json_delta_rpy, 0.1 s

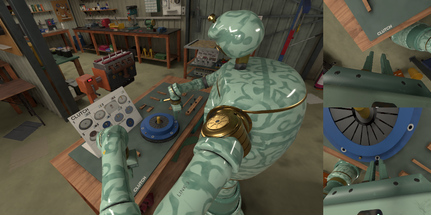R 349 -172 89, 0 0 -100, 58 -82 0, 11. L 347 349 208, 0 0 -100, -79 -62 0, 21. Base. Camera 60 553 750, 38 -71 -59, -90 -43 -7

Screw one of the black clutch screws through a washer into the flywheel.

{"right": {"position": {"x": 0.2, "y": 0.2, "z": -1.8}, "rotation": {"roll": -0.4, "pitch": 0.4, "yaw": 0.0}, "grip": 0.00}}
